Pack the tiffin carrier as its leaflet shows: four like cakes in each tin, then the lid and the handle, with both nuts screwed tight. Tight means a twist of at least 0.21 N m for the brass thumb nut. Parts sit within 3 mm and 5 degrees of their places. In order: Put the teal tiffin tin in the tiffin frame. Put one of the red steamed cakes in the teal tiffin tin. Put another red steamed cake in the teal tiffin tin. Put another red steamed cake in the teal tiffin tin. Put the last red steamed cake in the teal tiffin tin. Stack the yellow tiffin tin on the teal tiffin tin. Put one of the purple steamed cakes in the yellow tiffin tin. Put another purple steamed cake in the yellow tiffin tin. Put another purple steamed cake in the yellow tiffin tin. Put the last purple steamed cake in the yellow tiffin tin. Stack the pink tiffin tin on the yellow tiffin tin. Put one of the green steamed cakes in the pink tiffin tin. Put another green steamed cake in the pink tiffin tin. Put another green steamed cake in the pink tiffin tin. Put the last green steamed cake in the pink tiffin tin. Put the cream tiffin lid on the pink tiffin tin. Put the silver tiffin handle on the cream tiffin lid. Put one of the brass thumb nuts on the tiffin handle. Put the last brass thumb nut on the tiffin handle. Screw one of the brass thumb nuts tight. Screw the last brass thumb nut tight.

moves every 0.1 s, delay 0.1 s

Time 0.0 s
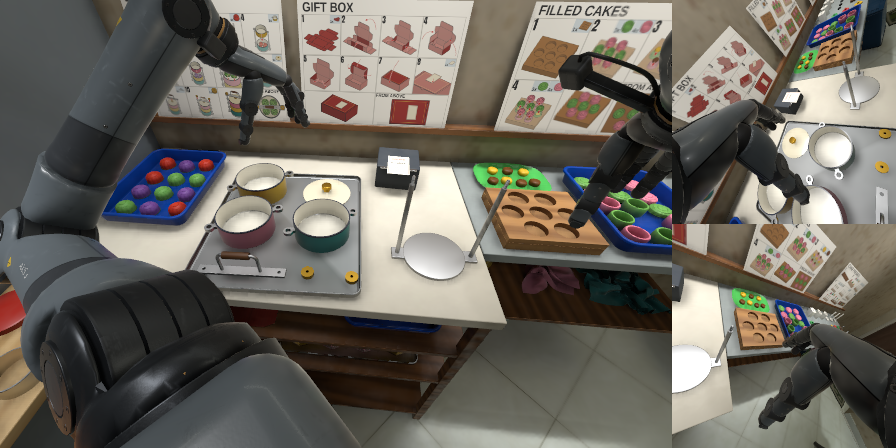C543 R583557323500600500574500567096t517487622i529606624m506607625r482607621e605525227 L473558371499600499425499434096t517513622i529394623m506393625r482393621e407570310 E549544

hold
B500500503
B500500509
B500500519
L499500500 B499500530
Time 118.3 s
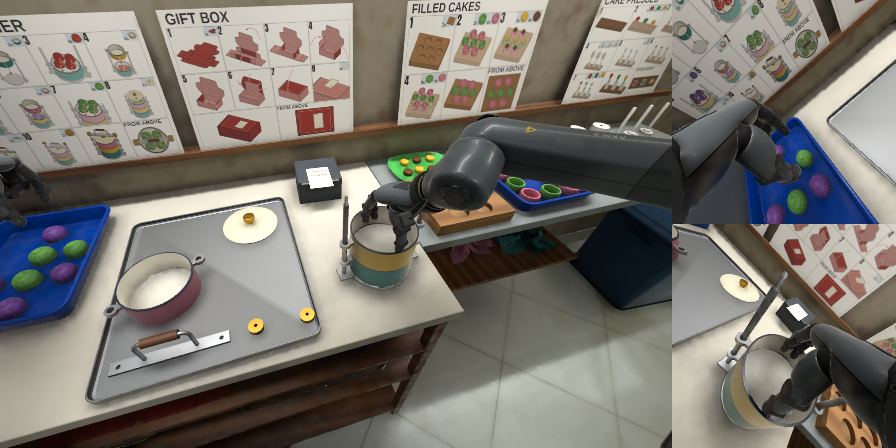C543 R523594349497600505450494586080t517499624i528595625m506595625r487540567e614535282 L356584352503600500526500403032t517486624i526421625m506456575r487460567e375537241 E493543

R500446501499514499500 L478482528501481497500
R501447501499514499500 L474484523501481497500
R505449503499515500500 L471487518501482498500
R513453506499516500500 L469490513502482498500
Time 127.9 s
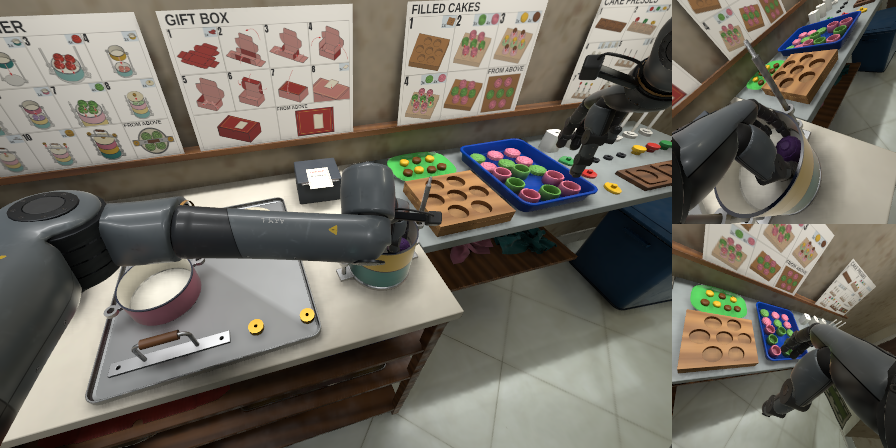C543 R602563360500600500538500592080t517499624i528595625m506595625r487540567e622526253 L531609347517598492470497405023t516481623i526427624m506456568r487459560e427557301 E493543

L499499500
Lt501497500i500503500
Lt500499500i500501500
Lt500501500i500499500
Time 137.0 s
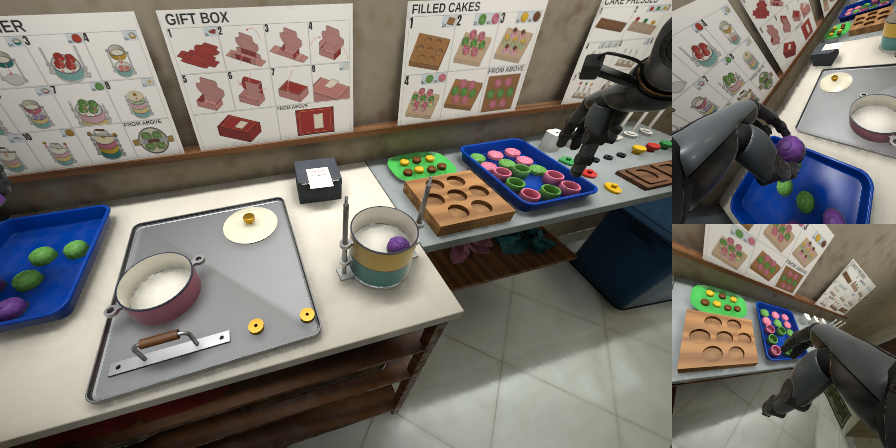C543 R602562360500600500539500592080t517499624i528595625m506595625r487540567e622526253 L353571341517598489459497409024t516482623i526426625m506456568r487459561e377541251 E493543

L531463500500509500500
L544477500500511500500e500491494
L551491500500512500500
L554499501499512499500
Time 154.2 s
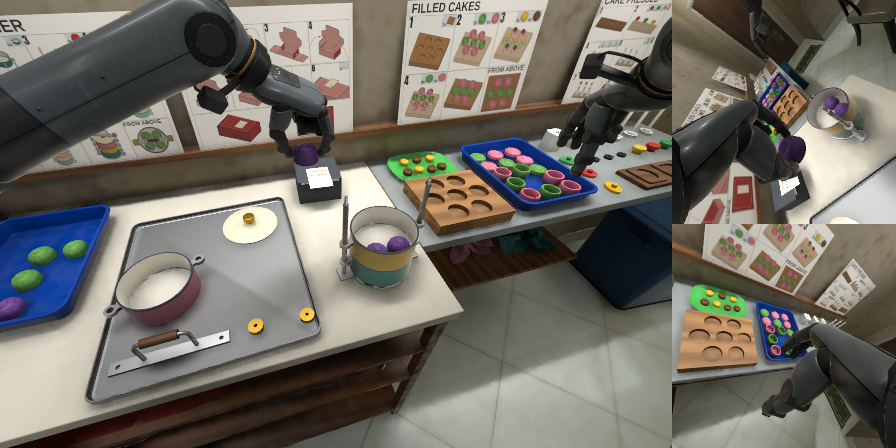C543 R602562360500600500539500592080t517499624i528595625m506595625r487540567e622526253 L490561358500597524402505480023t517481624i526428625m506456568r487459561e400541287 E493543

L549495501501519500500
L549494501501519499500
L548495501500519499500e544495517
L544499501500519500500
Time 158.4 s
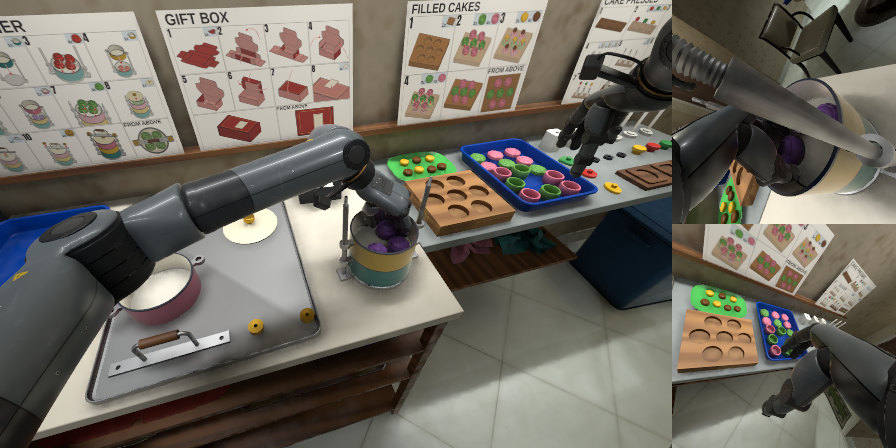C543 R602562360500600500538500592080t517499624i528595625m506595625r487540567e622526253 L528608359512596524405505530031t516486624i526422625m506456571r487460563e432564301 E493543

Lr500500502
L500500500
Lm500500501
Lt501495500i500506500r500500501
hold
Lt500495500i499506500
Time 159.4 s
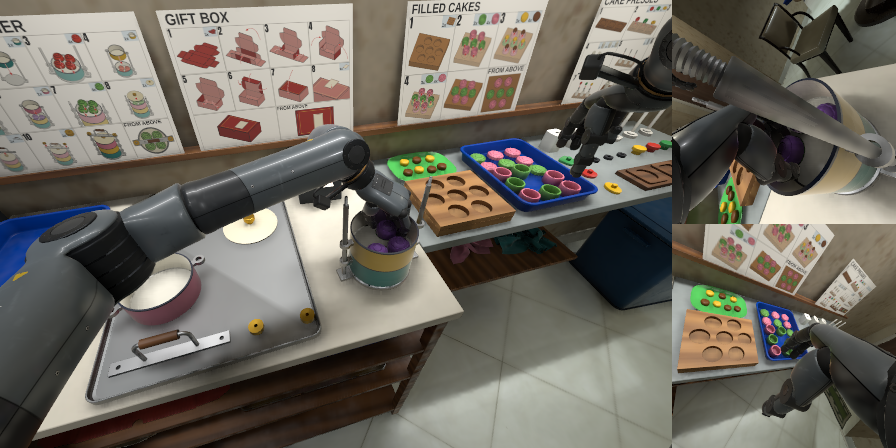C543 R602562360500600500538500592080t517499624i528595625m506595625r487540567e622526253 L528608359512596524405505530026t516483624i526426625m506456574r487460567e432564301 E493543

L500499499t501495499m500500497r500500497
L500499498m500500497
Lr500499498
hold
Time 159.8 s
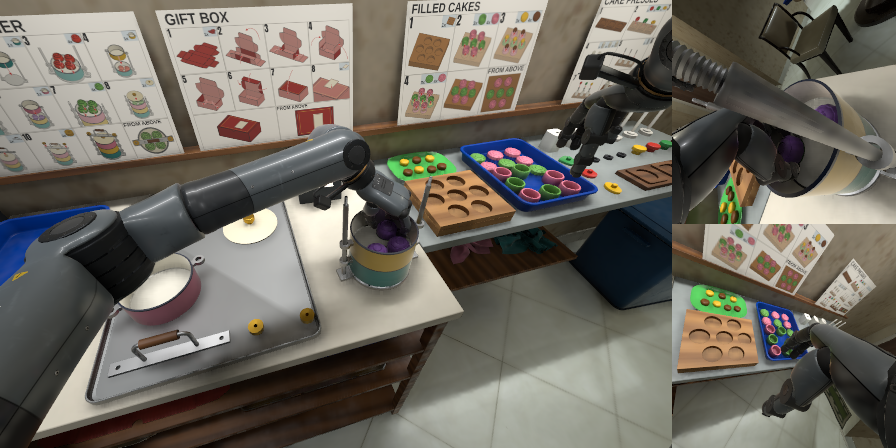C543 R602562360500600500538500592080t517499624i528595625m506595625r487540567e622526253 L528607359512596524405505530025t516483623i526427625m506456570r487460563e432564301 E493543

hold
Lt500498500i500502500
Lt500501500i500499500
Lr500501501
Lt500502500i500498500
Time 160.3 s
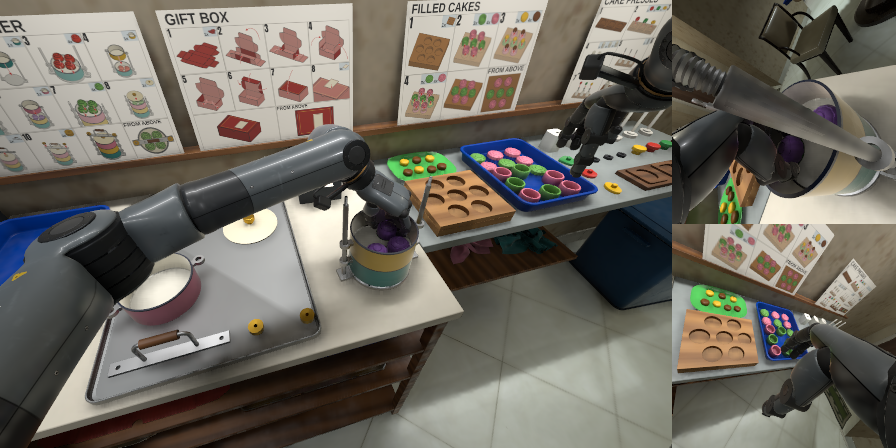C543 R602562360500600500538500592080t517499624i528595625m506595625r487540567e622526253 L528608359512596524405505530025t516483623i526427625m506456569r487459562e432564301 E493543

Lt500503500i500498500
Lt500503500i500497500
Li500497500m500500502r500500501
Lm500500504r500500502
Lm500500504r500500503
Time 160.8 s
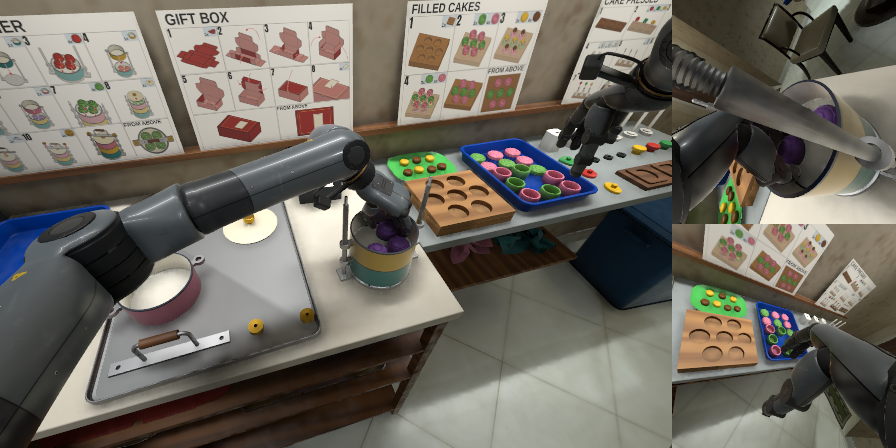C543 R602562360500600500538500592080t517499624i528595625m506595625r487540567e622526253 L528607359512596524405505530031t516486623i526423625m506456570r487460563e432564301 E493543

Lt501500500i500499500m500500503r500500503
Lm500500502
hold
hold
L500478500
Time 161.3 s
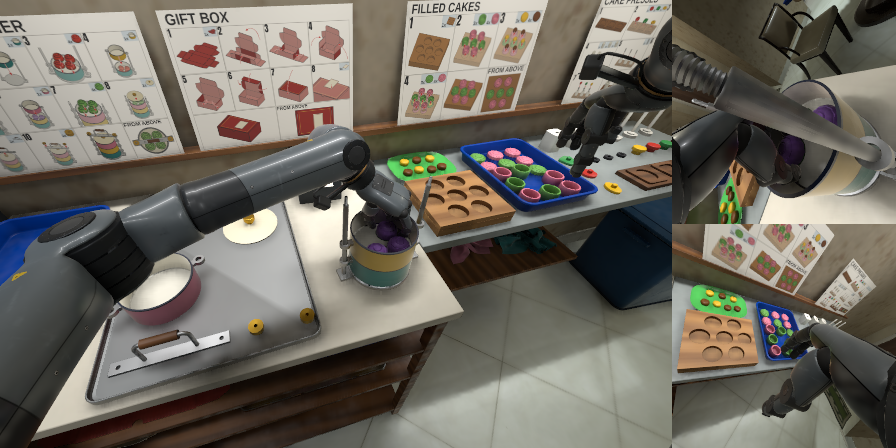C543 R602562360500600500538500592080t517499624i528595625m506595625r487540567e622526253 L528607359512596524405505530031t517486623i526422625m506457574r487460566e432564301 E493543

L499456500e498476503
L495447499
L491449498500499500500
L484463497500493500500
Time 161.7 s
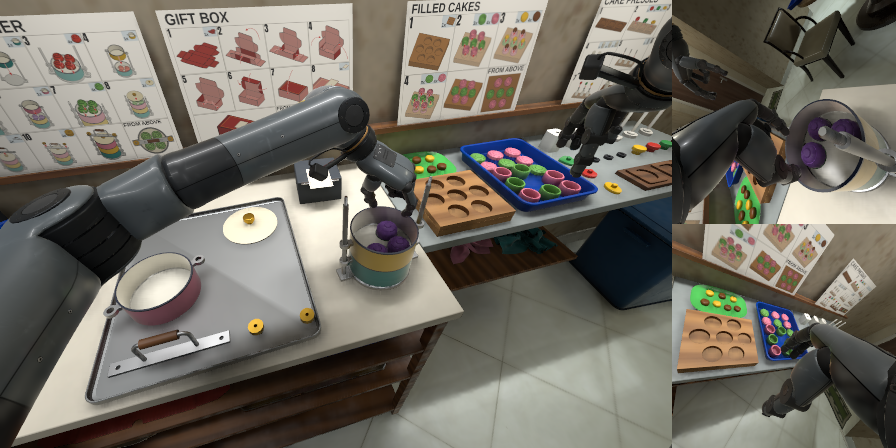C543 R602562360500600500539500592080t517499624i528595625m506595625r487540567e622526253 L526589359512596524405505530031t517486623i526422625m506457574r487460566e431556302 E493543

L476480498500486500500
L469493497500482500500
L465499496500481500500e461495485
L463502496500481500500
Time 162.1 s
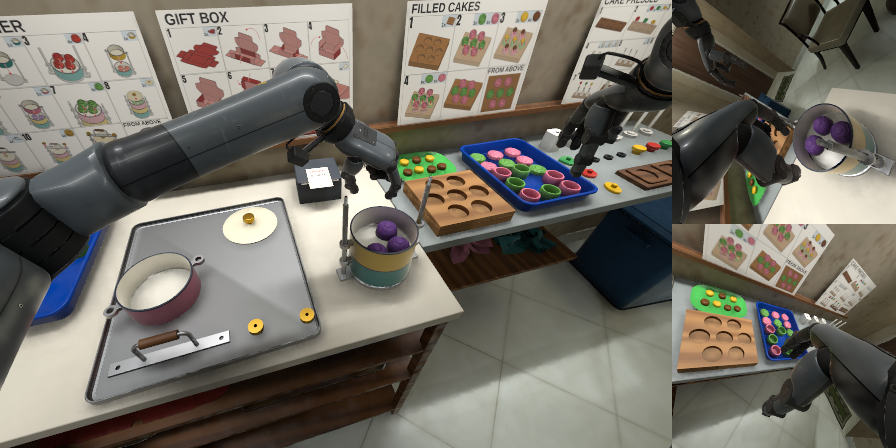C543 R602562360500600500538500592080t517499624i528595625m506595625r487540567e622526253 L515582357507596526400504509031t517486623i526422625m506457574r487460566e420552299 E493543

L462502497500481500500
L463503497500481500500
L463503496500481500500
L463502496500481500500
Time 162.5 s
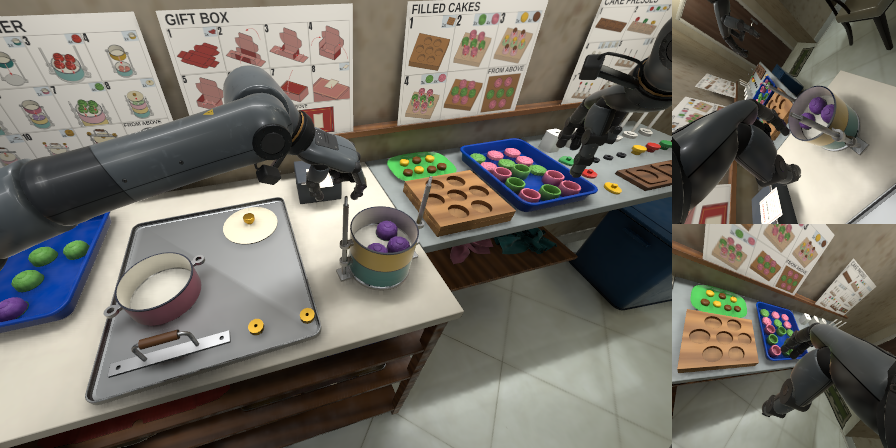C543 R602562360500600500538500592080t517499624i528595625m506595625r487540567e622526253 L498583356499596527402505480031t517486623i526422625m506457574r487460566e404550291 E493543

L463502497500481500500
L463502497500481500500e477495478
L463502497500481500500e478494477
L463503497500481500500e481497478
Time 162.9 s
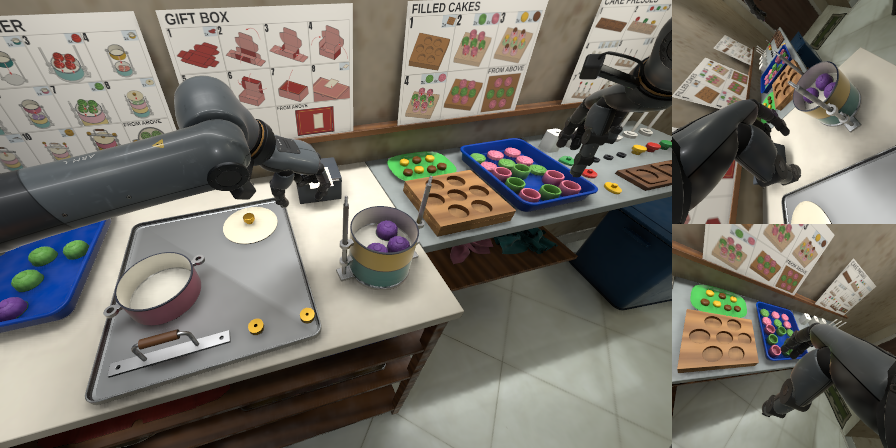C543 R602562360500600500539500592080t517499624i528595625m506595625r487540567e622526253 L482583354491596526412505452031t517486623i526422625m506457574r487460566e393549281 E493543

L462503497500481501500e484496479
L463502497500481501500
L463503497500481500500
L463502497500481500500
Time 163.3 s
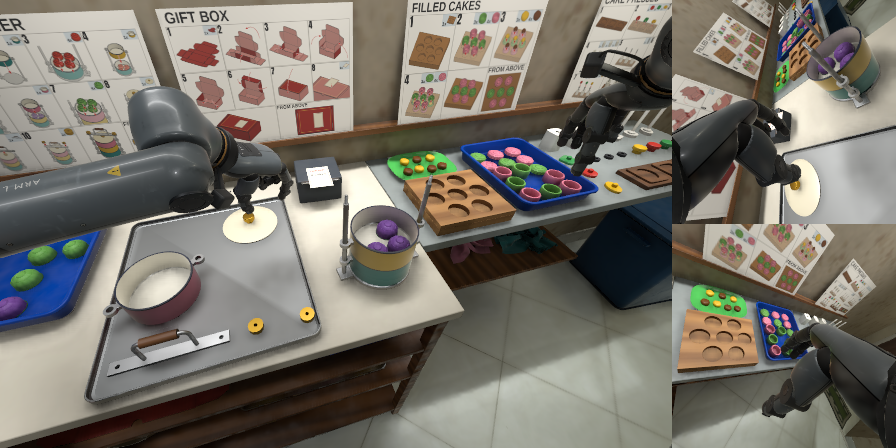C543 R602562360500600500538500592080t517499624i528595625m506595625r487540567e622526253 L465584353484596523430505429031t517486623i526422625m506457574r487460566e385547271 E493543

L462503497500481501500
L463503497500481501500
L463503496500481500500
L463503495500481500500
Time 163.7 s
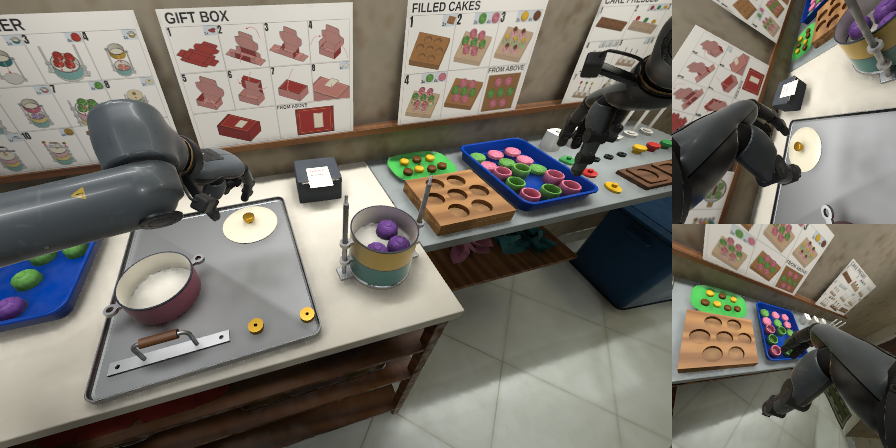C543 R602562360500600500538500592080t517499624i528595625m506595625r487540567e622526254 L448585351478596517453505412031t517486623i526422625m506457574r487460566e380546262 E493543

L465504495500482501500
L479503497500489501500
L493501499
L500501500500499500500
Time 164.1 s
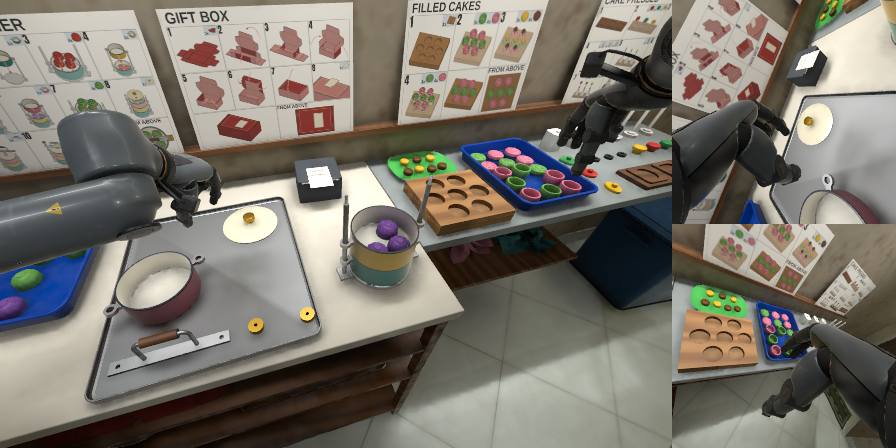C543 R602562360500600500538500592080t517499624i528595625m506595625r487540567e622526254 L437587349474596513473505404031t517486623i526422625m506457574r487460566e378545255 E493543

hold
hold
L484502497500492500500e498494493
L469505494500484500500
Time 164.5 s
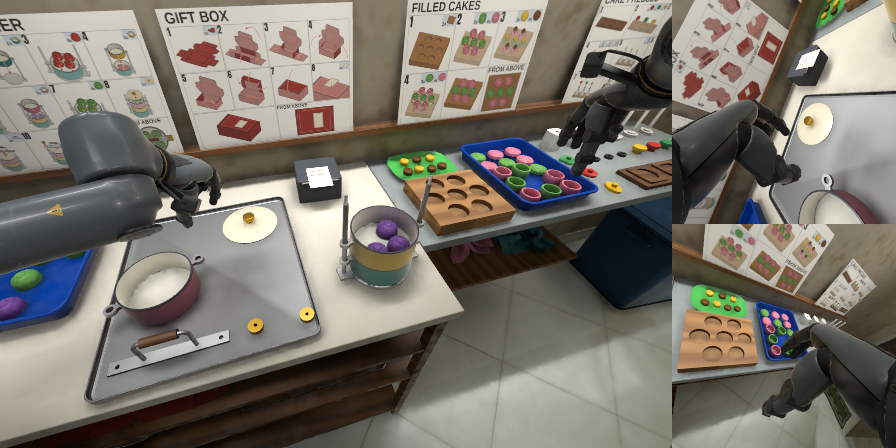C543 R602562360500600500538500592080t517499624i528595625m506595625r487540567e622526254 L436587349474596512474505403031t517486623i526422625m506457574r487460566e377545255 E493543

L462507491500481500500
L463508491500481500500
L463508491500481501500
L464508490499481501500
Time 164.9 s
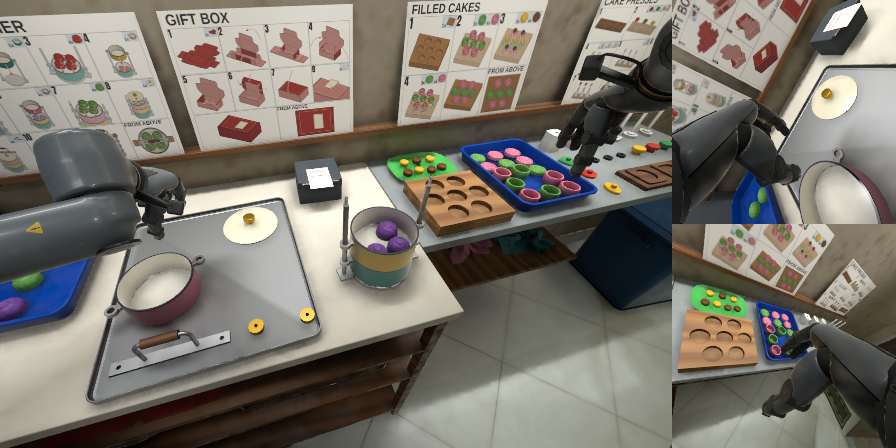C543 R602562360500600500538500592080t517499624i528595625m506595625r487540567e622526254 L420591345472596504503505400031t517486623i526422625m506457574r487460566e376543249 E493543

L464509489499481500500
L464509489500481500500
L463510488500480501500
L463510488500480501500
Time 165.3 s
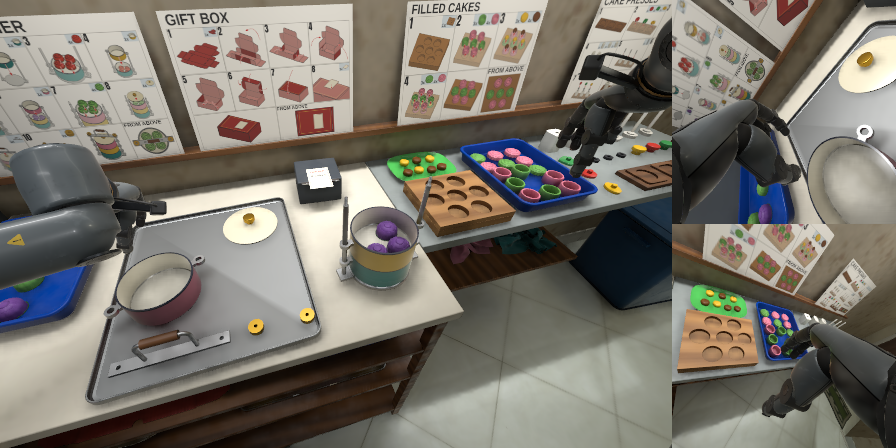C543 R602562360500600500538500592080t517499624i528595625m506595625r487540567e622526253 L404595339472596495532505405031t517486623i526422625m506457574r487460566e375541243 E493543

L464510489500481500500
L464509489499481500500
L463510489499481501500
L463510489500481501500
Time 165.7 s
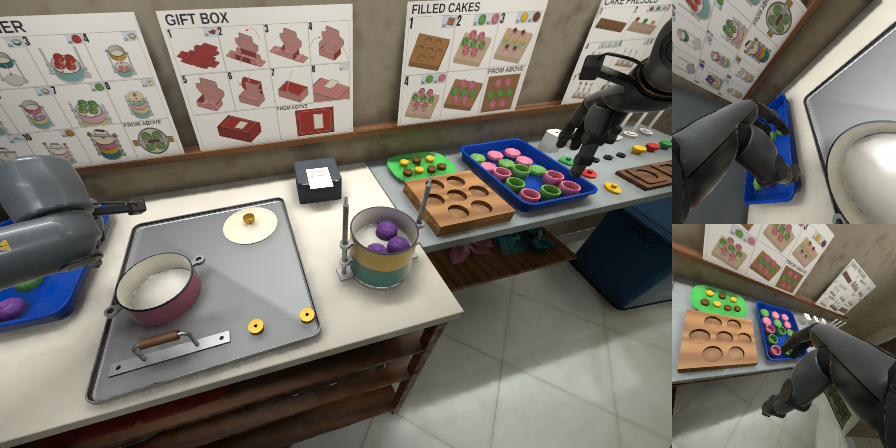C543 R602562360500600500538500592080t517499624i528595625m506595625r487540567e622526253 L388599334474596487558504419031t517486623i526422625m506457574r487460566e374541239 E493543

L464510488500481500500
L463509488500481500500
L463510488500481501500
L463510489500481501500e500500500
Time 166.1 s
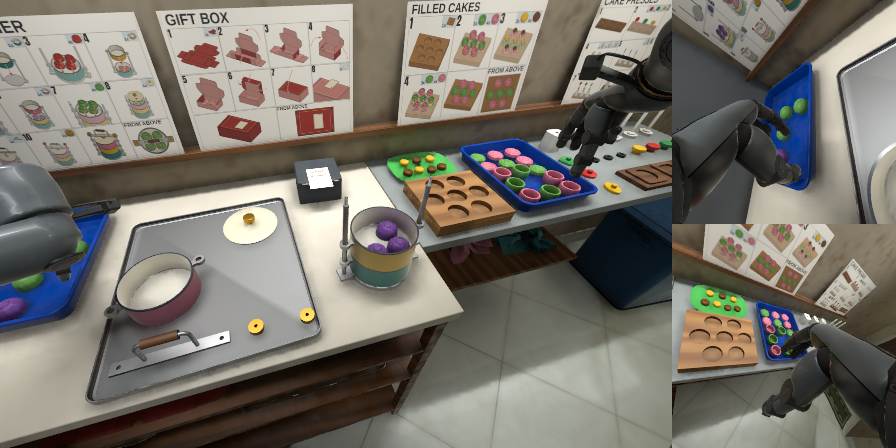C543 R602562360500600500538500592080t517499624i528595625m506595625r487540567e622526253 L372603328478596480579505439031t517486623i526422625m506457574r487460566e374541237 E493543

L464510489499481500500e500501502
L463509489500481500500e500503503
L463509488500481501500
L464510488500481501500
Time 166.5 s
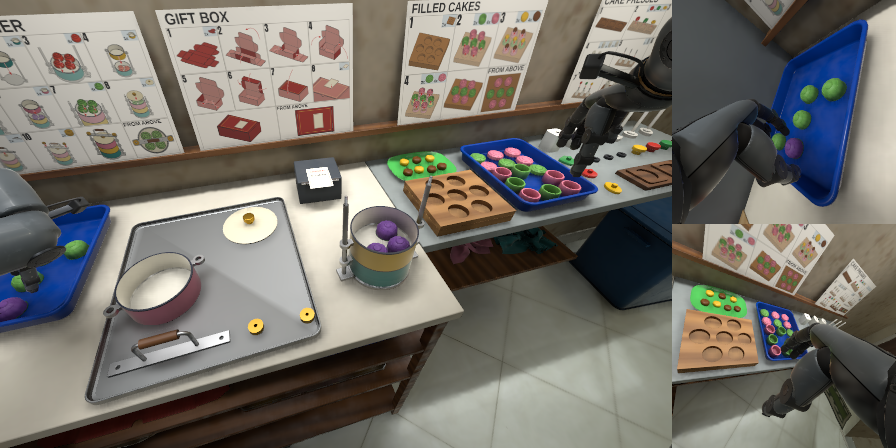C543 R602562360500600500538500592080t517499624i528595625m506595625r487540567e622526253 L354608322486595473595505468031t517486623i526422625m506457574r487460566e374542238 E493543

L469517490500483500500
L474521492500487500500
L485514495500493501500
L495504498
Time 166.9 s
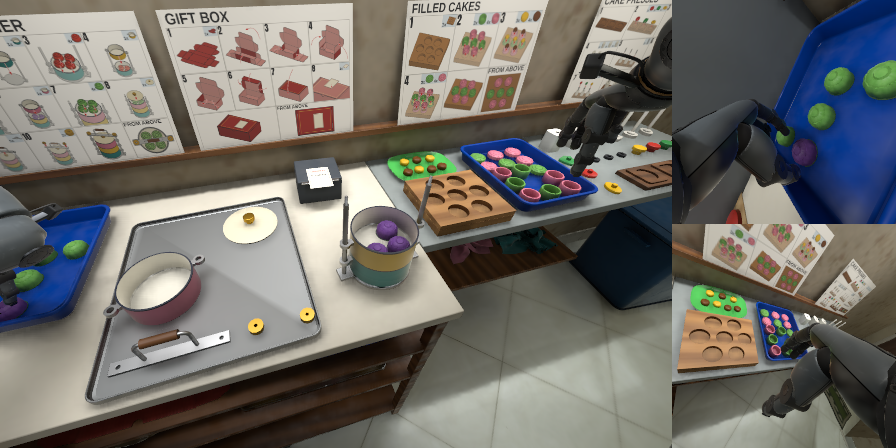C543 R602562360500600500538500592080t517499624i528595625m506595625r487540567e622526253 L343615318491595471599505486031t517486623i526422625m506457574r487460566e374545240 E493543

hold
L501499500500500500500
L500500500
L500502500t500501500i500499500
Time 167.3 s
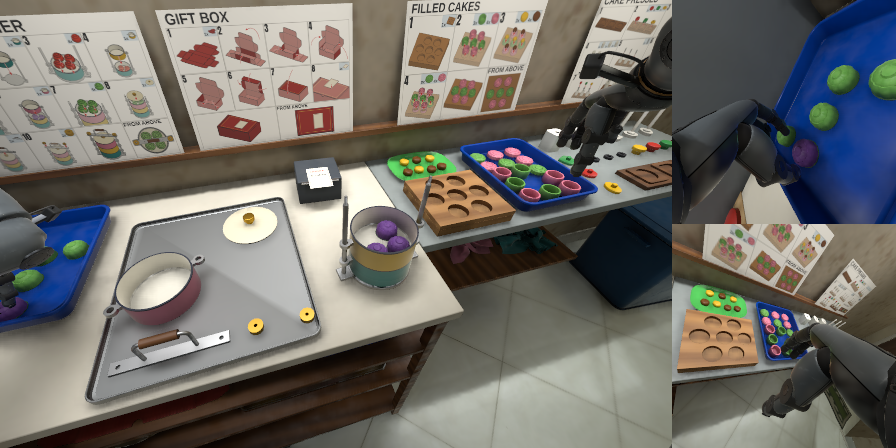C543 R602562360500600500539500592080t517499624i528595625m506595625r487540567e622526254 L343615318491595471599506487031t517486623i526422625m506457574r487460566e374546240 E493543

L500510500499500500500
L501517499
L501518499
L500515500
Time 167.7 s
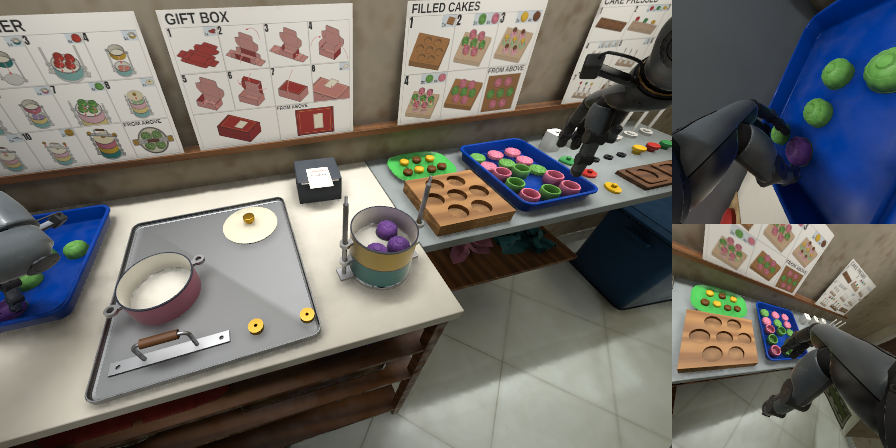C543 R602562360500600500538500592080t517499624i528595625m506595625r487540567e622526253 L343620318491595470599505487032t517487623i526421625m506457574r487460566e374547241 E493543

L500509500
hold
hold
hold
Lt500495500i500505500
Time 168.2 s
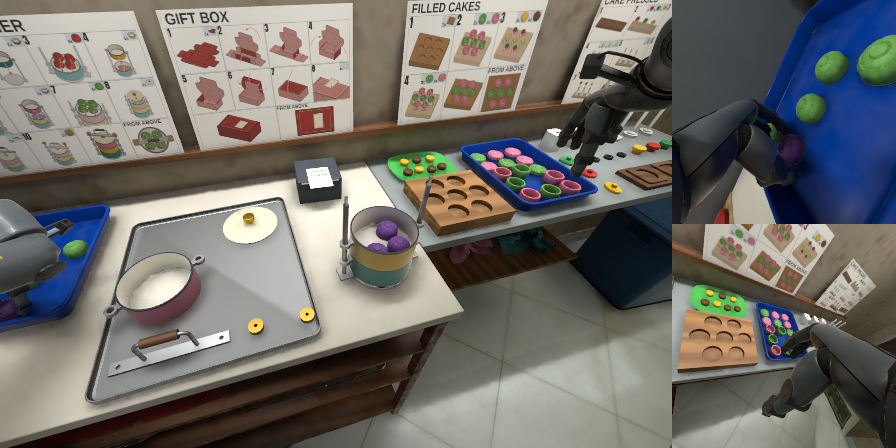C543 R602562360500600500538500592080t517499624i528595625m506595625r487540567e622526253 L343623318491595470599505487032t517487623i526421625m506457574r487460566e374549242 E493543

hold
Lt500495500i500505500
Lt500496500i500502500
Lt500498500i500503500
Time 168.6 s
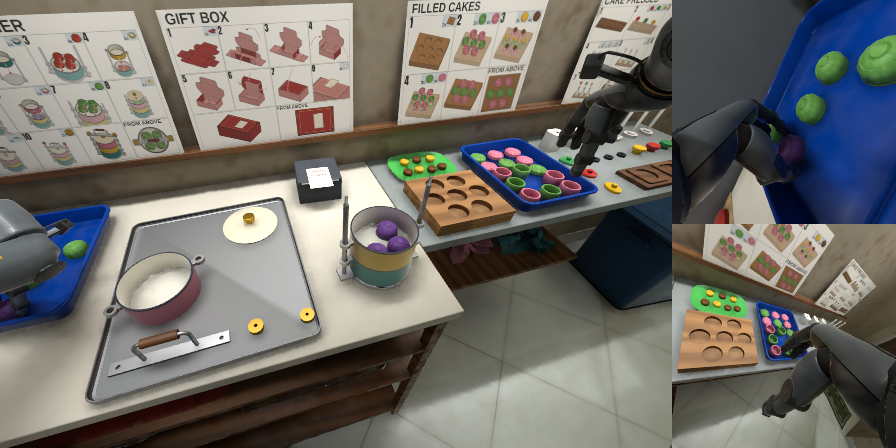C543 R602562360500600500538500592080t517499624i528595625m506595625r487540567e622526253 L343623318491595470599505487026t517483624i526425625m506457574r487460566e374549242 E493543

Lt500497499i500504499m500500497r500500498
L501490500500501500500t500496499i499506499r500500497
L504473501m500500497r500500497
L516464505500504500500t501495500i500504500m500500497r500500497
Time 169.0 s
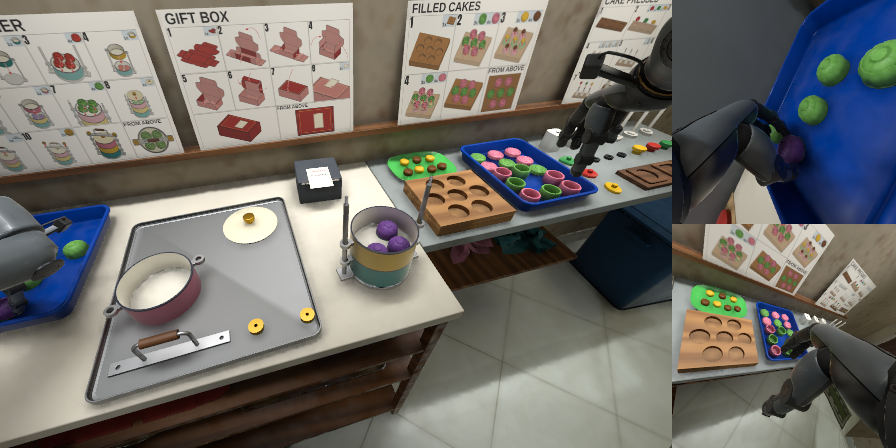C543 R602562360500600500538500592080t517499624i528595625m506595625r487540567e622526253 L344620318491595470599505486025t517483623i526426625m506456572r487460564e374548241 E493543

L534466510500510500500m500500497
L545471514500514500500r500499498
L547474516500514500500e502492506
L547475516499514500500
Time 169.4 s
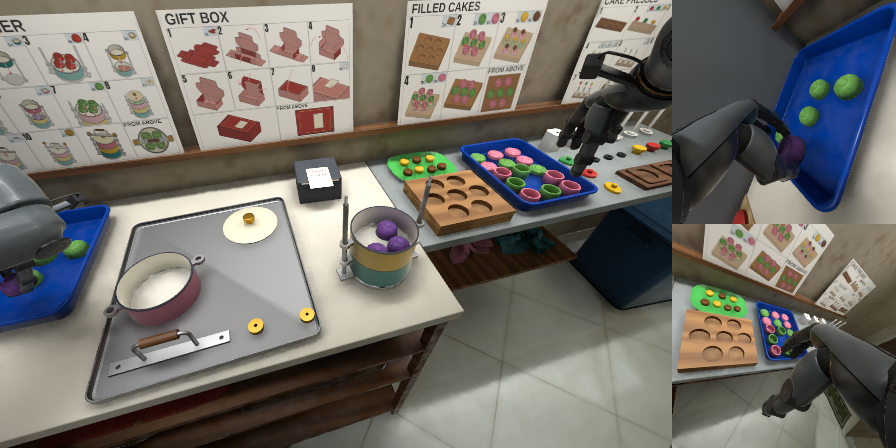C543 R602562360500600500539500592080t517499624i528595625m506595625r487540567e622526254 L358606323486595473596506471024t517482623i526426625m506456569r487459561e374544240 E493543

L547475515499513500500
L548474515500514500500t500495500i499506499
L547474515500514499500
L547474516500514499500
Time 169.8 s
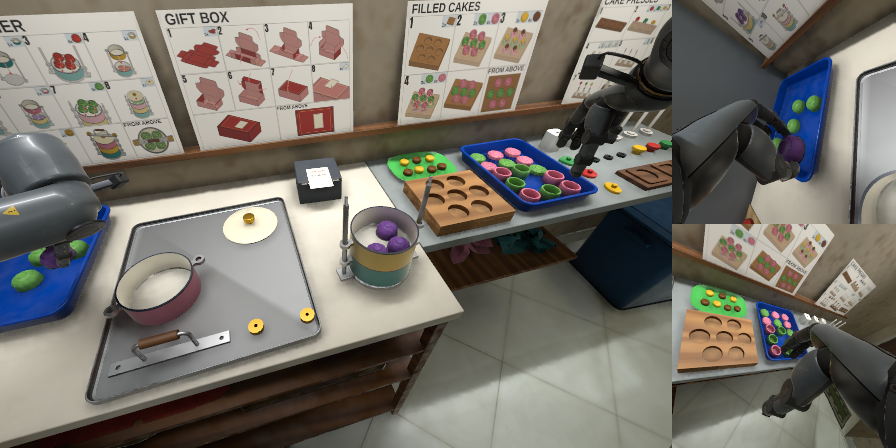C543 R602562360500600500539500592080t517499624i528595625m506595625r487540567e622526253 L379595330480595476587506452024t517482624i526427625m506456569r487459561e375542245 E493543

L547474516500514500500
L547474515500514500500
L548474515499514500500e509499526
L547475514499513500500e511499528
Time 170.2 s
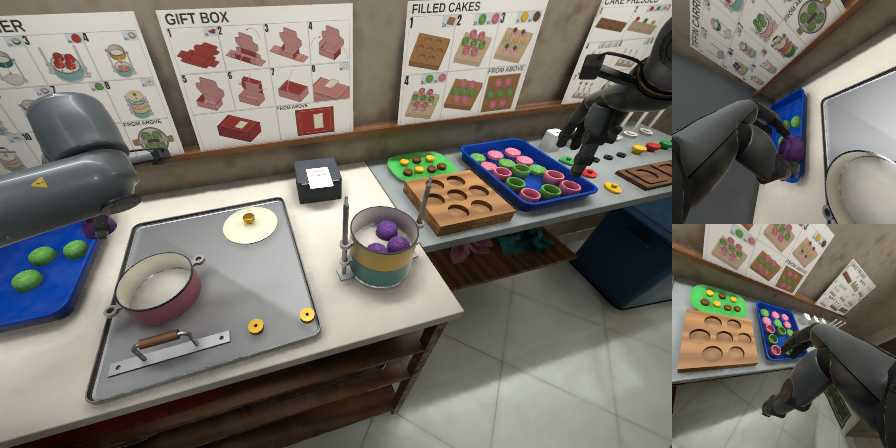C543 R602562360500600500539500592080t517499624i528595625m506595625r487540567e622526253 L402582339475595481573506432023t516481624i526427625m506456569r487459561e378543257 E493543

L548476514500514499500e513499528
L549477514500514499500e515491527
L550479512500514500500e517482525
L551481510500515500500e518481523
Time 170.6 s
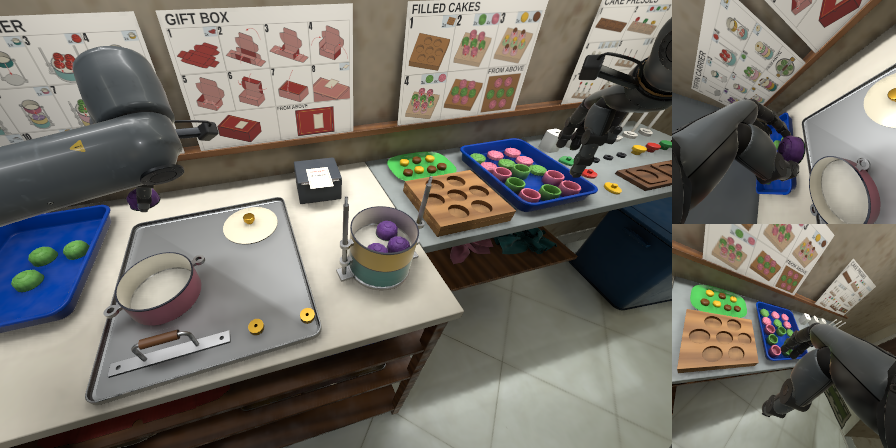C543 R602562360500600500539500592080t517499624i528595625m506595625r487540567e622526253 L423572345472595486557505418023t516481624i526428625m506456569r487459561e385539269 E493543

L553484509500516499500e520484523
L554487507500516499500e521483521
L554489505500516500500e522486521
L554490504501516500500e523492522
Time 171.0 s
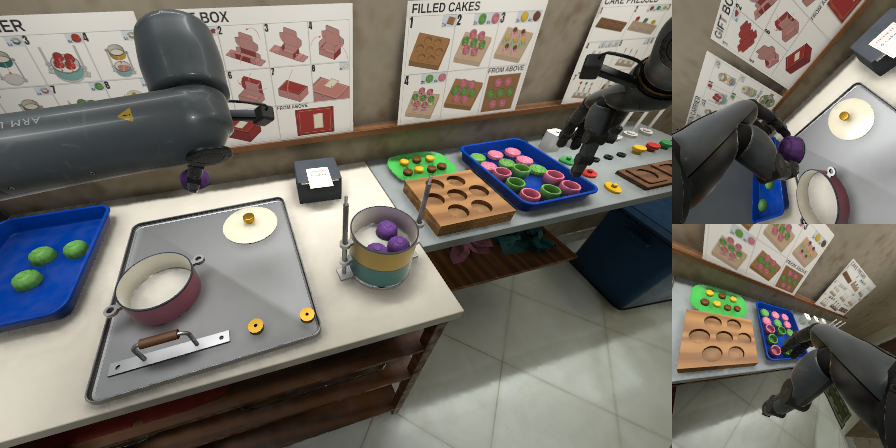C543 R602562360500600500539500592080t517499624i528595625m506595625r487540567e622526253 L444566348469595492539505408023t516481624i526428625m506456569r487459561e392534276 E493543

L554492503501515499500e524497522
L555493503500515499500e526496521
L555493503500516499500
L555492503500516500500
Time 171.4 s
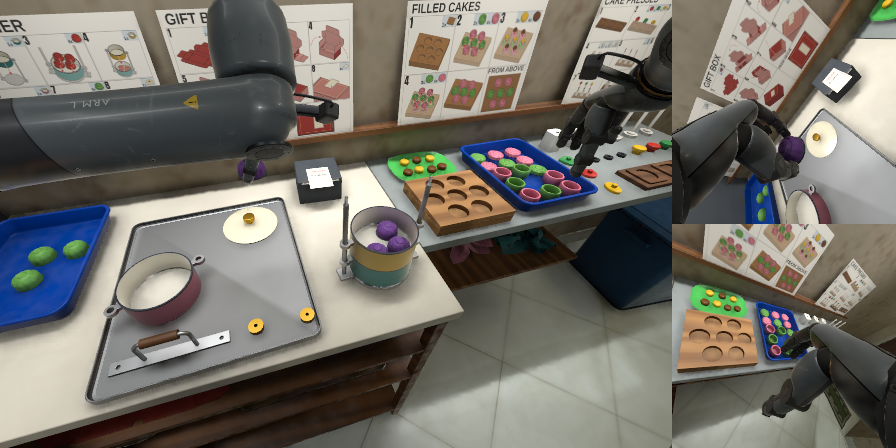C543 R602562360500600500539500592080t517499624i528595625m506595625r487540567e622526253 L471563351469595501513505401023t516481624i526428625m506456569r487459561e406530289 E493543

L555492503500516500500
L554493503500516499500
L554493503501516499500e532495513
L553495503501516499500e532495511
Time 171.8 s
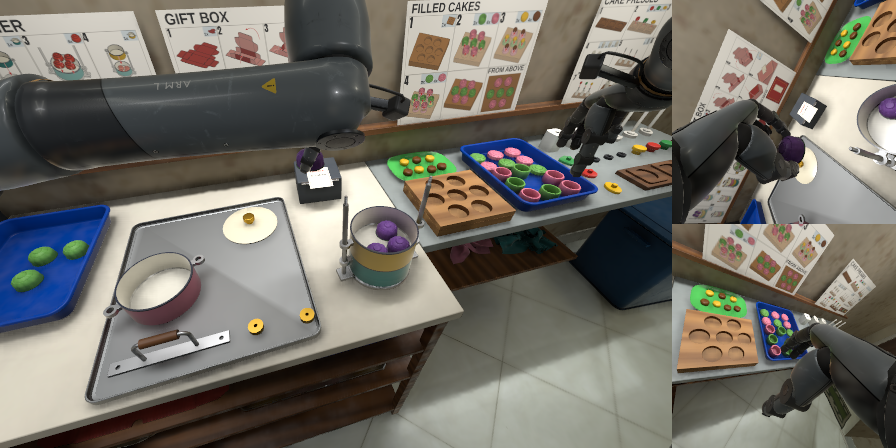C543 R602562360500600500539500592080t517499624i528595625m506595625r487540567e622526253 L492560353470595507492505400023t516481624i526428625m506456569r487459561e417530295 E493543

L552499503500517499500e531499510
L543513502500514499500e524505508
L528533502500508499500e515517508
L514548502e507529508
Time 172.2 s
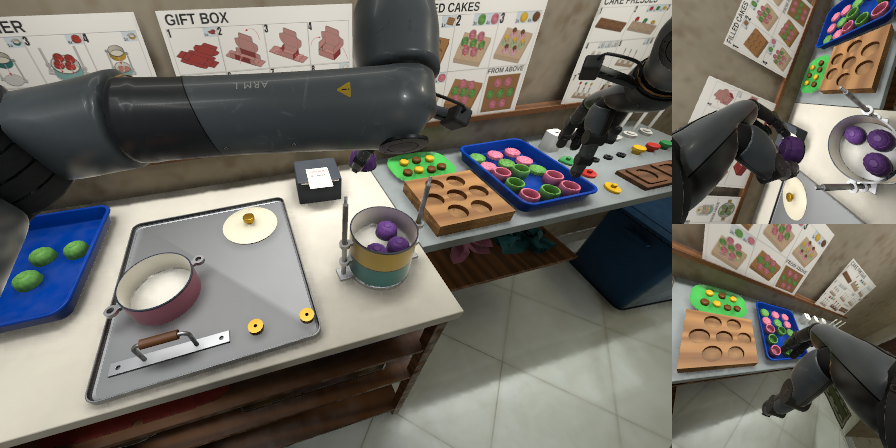C543 R602562360500600500539500592080t517499624i528595625m506595625r487540567e622526254 L512563354472595513471505404023t516481624i526428625m506456569r487459561e430529299 E493543

L504554501
L500556500
L500553500501500500500
L500541500
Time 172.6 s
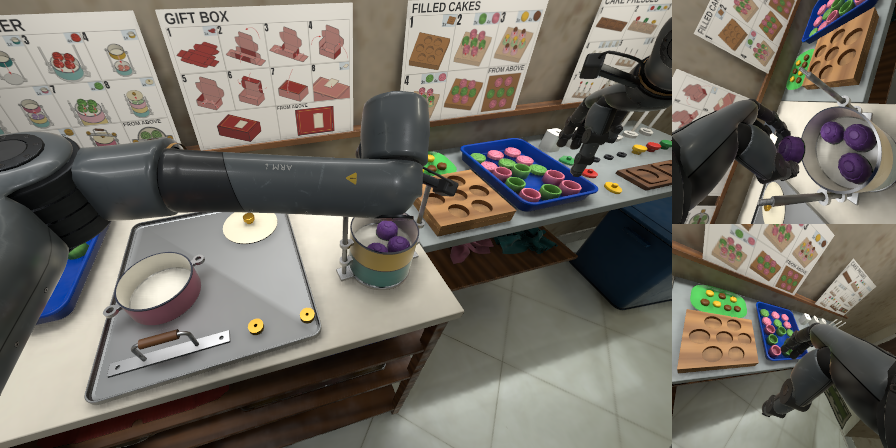C543 R602562360500600500538500592080t517499624i528595625m506595625r487540567e622526253 L515586354472595513470505405023t516481624i526428625m506456569r487459561e432541302 E493543

L499521500
L499506500
hold
L500500499
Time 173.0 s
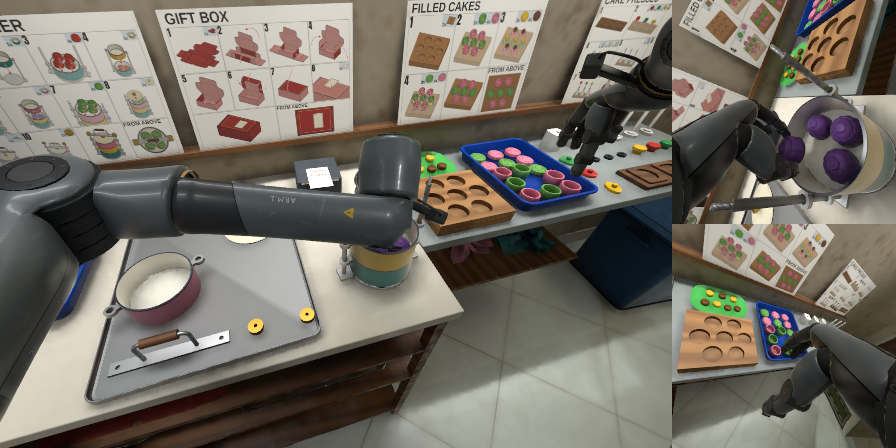C543 R602562360500600500538500592080t517499624i528595625m506595625r487540567e622526253 L515595354472595514470505405023t516481624i526428625m506456569r487459561e431547302 E493543

hold
hold
L499511500e499501500
L499522500501500501500
L500525501
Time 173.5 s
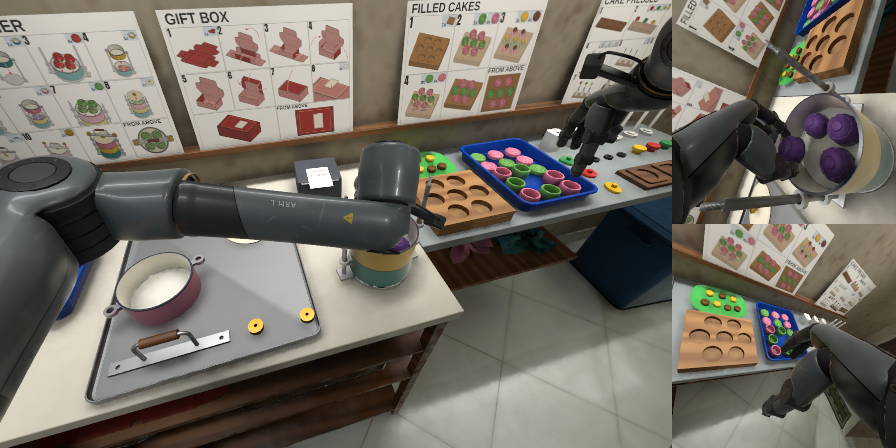C543 R602562360500600500538500592080t517499624i528595625m506595625r487540567e622526254 L514598354472595514470505405023t516481624i526428625m506456569r487459561e431547302 E493543

L500522500
L500517500
L500511500t502495499i500504499m500499499
hold
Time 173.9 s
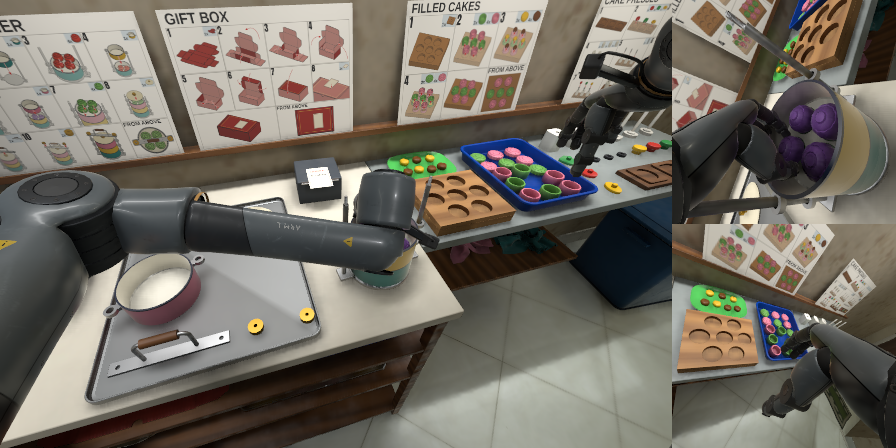C543 R602562360500600500538500592080t517499624i528595625m506595625r487540567e622526253 L515607355471595515470506405023t516481624i526428625m506456569r487459561e432552302 E493543

hold
hold
Lt501497500i500503500
Lt500499500i500501500
Lt500501500i500499500
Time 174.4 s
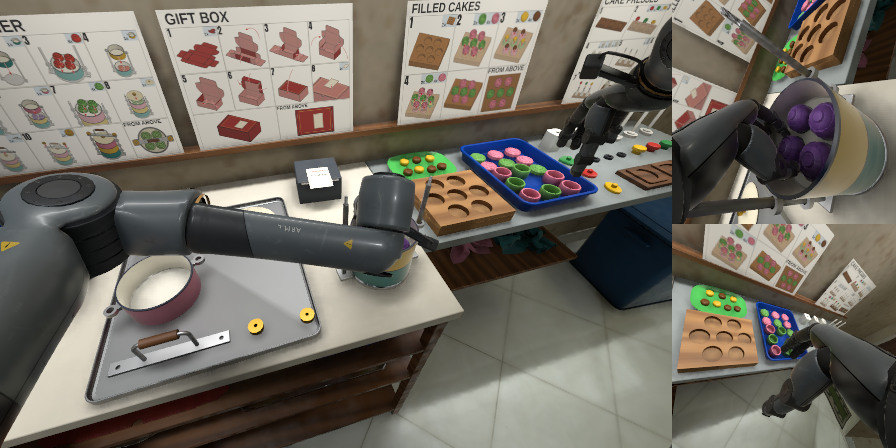C543 R602562360500600500538500592080t517499624i528595625m506595625r487540567e622526253 L515607355471595515470506405024t517481624i526427625m506456568r487459561e432552302 E493543

Lt500501500i500499500
Lt500502500i500498500
Lt500503500i500498500
Lt500504500i500497500
hold
Li500498500m500501504r500501503
Lm500501505r500501504
Li500499500m500500505r500501504
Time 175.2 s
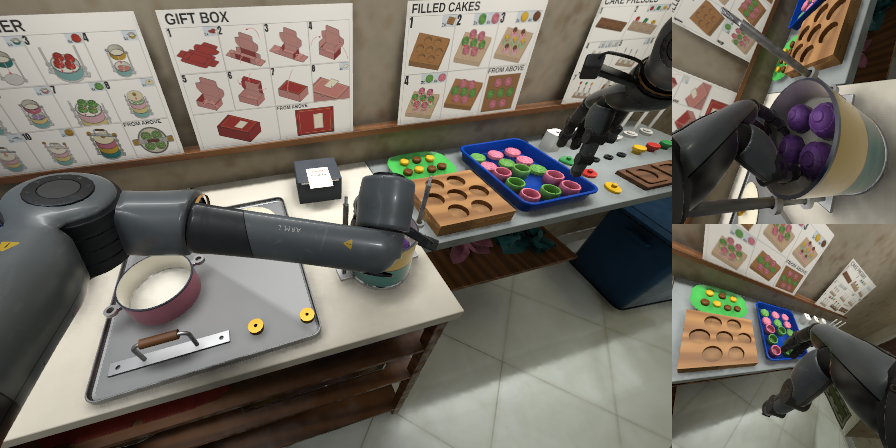C543 R602562360500600500538500592080t517499624i528595625m506595625r487540567e622526253 L515607355471595515470506405030t517486624i526422625m506456570r487460563e432552302 E493543

Lm500500503r500500503
Lm500500502
hold
Lm500500501
Lt500497500i500503500
Lt500495500i500505500
Lt500495500
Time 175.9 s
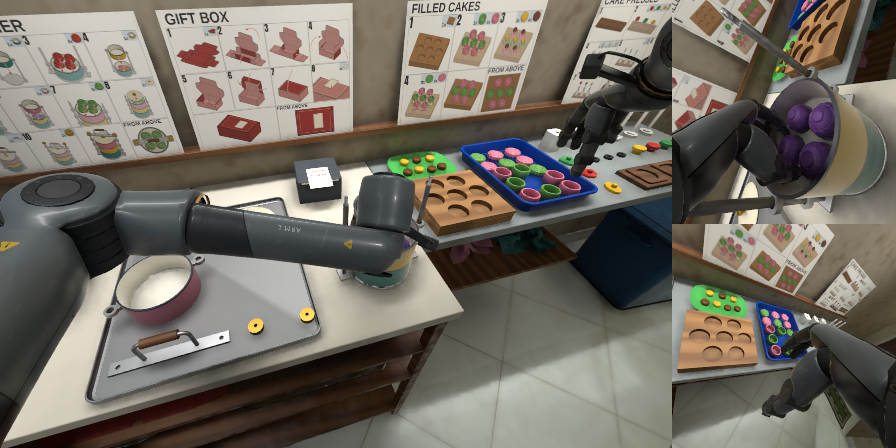C543 R602562360500600500538500592080t517499624i528595625m506595625r487540567e622526253 L515607355471595515470506405029t517485624i526423625m506457575r487460566e432552302 E493543

Lt499500500i500501500
Lt500497499i500504499m500500499
Lt501496499i500505499m500500497r500500497
Lt501495499
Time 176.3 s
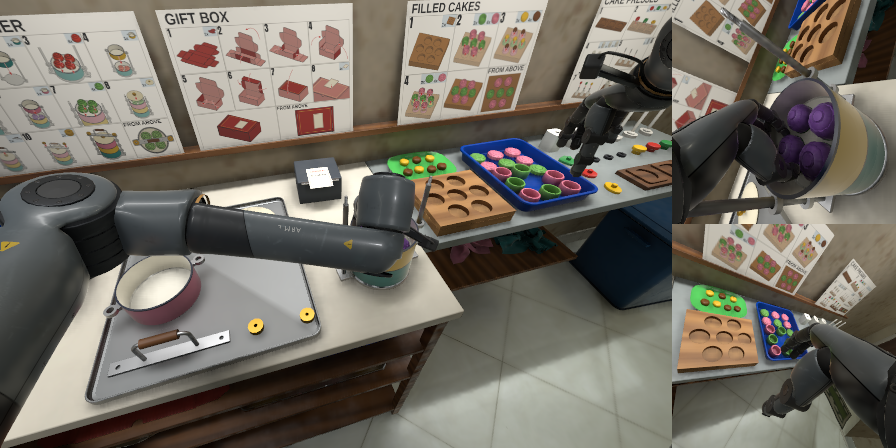C543 R602562360500600500538500592080t517499624i528595625m506595625r487540567e622526253 L515607355471595515470506405026t517483623i526426625m506457574r487460566e432552302 E493543

L500500499m500500497r500500497
L501500498m500500497r500500497
Lt500496500r500499498
Lm500499498r500499498
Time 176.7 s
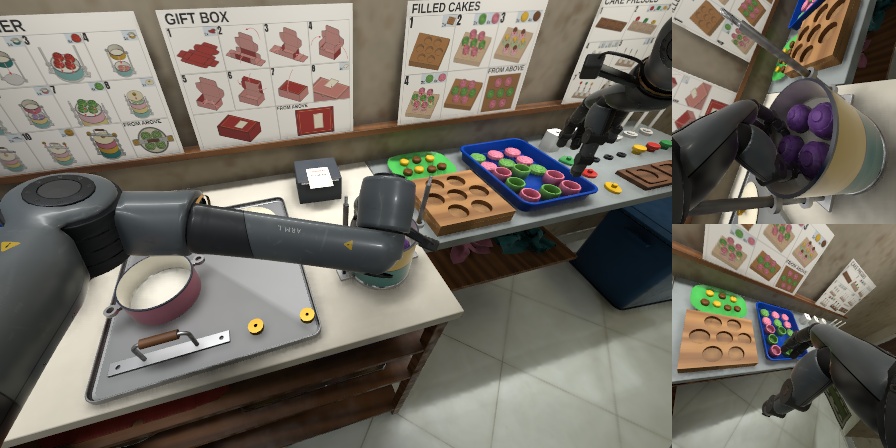C543 R602562360500600500538500592080t517499624i528595625m506595625r487540567e622526253 L515607354471595515470506405025t517482623i526426625m506457570r487460562e432552302 E493543

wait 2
Lt501498500i500502500
Lt500501500i500499500m500501501
Lr500500501
Lt500502500i500498500
Lt500503500i500498500
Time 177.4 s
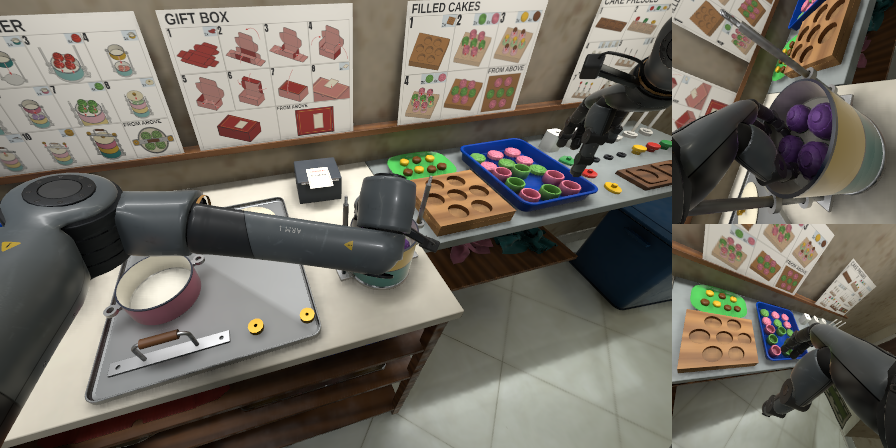C543 R602562360500600500538500592080t517499624i528595625m506595625r487540567e622526253 L515607354471595515470506405027t517484623i526424625m506457569r487459561e432552302 E493543

Li500498500
Li500498500m500500501r500500501
Lm500500503r500501503
Li500499500m500500504r500501504
Lm500500504
Lr500500502
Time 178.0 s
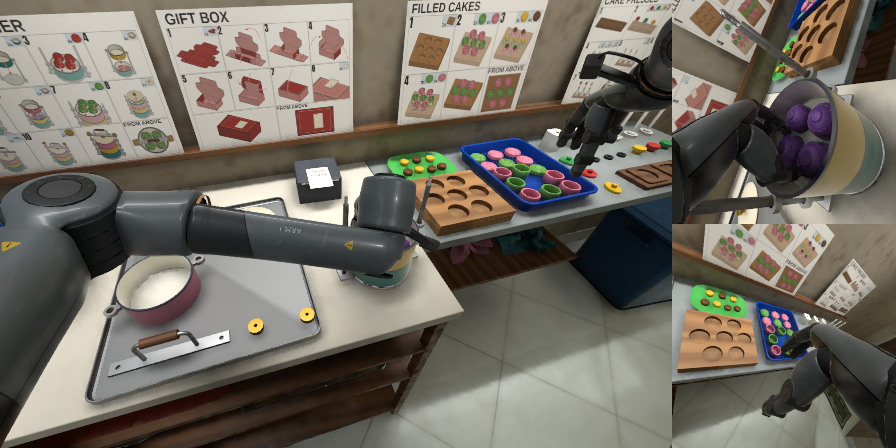C543 R602562360500600500538500592080t517499624i528595625m506595625r487540567e622526253 L515607354471595515470506405030t517486623i526422625m506457574r487460565e432552302 E493543

hold
Lr500500501
Rm500499500 L500488499
Rt500506501i500496501m500496500r500500499 L500468499
R491494498500498500500t500501500i500498500m500498500r500500501 L500452500e497474499
